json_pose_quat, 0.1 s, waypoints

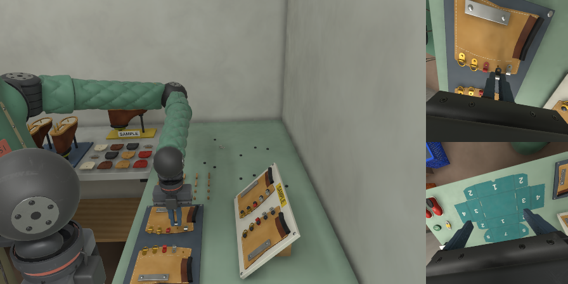R 548 -541 323, 0 0 -100, 0 100 0, 110. L 583 8 54, 0 0 -100, 100 1 0, 9. Base. Camera 734 -809 707, -3 90 -43, 100 1 -4
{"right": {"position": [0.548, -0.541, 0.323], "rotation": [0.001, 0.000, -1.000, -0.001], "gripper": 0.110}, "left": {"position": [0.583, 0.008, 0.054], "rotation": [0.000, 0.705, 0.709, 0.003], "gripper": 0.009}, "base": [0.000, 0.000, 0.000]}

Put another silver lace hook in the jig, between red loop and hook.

{"right": {"position": [0.548, -0.540, 0.323], "rotation": [0.001, 0.000, -1.000, 0.000]}, "left": {"position": [0.583, 0.007, 0.038], "rotation": [-0.001, 0.704, 0.710, 0.003], "gripper": 0.000}, "base": [0.000, 0.000, -0.001]}
